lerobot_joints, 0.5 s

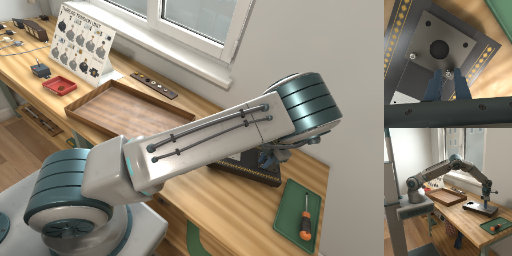R joints 44 60 30 79 -34 51 -149, 610 -269 75, 0 0 -100, -58 -81 0, 18. Torso joints 532. Base. Camera 3 -196 662, 66 29 -69, 55 -81 18
{"j1.pos": 44.1, "j2.pos": 59.8, "j3.pos": 30.4, "j4.pos": 78.6, "j5.pos": -34.3, "j6.pos": 50.8, "j7.pos": -148.9, "grip.pos": 17, "t1.pos": 532.2, "forward.pos": 0.0, "left.pos": 0.0, "turn_left.pos": 0.0}

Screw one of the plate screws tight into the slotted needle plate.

{"j1.pos": 46.2, "j2.pos": 61.1, "j3.pos": 34.1, "j4.pos": 78.7, "j5.pos": -38.5, "j6.pos": 51.8, "j7.pos": -165.2, "grip.pos": 17, "t1.pos": 532.2, "forward.pos": 0.0, "left.pos": 0.0, "turn_left.pos": 0.0}
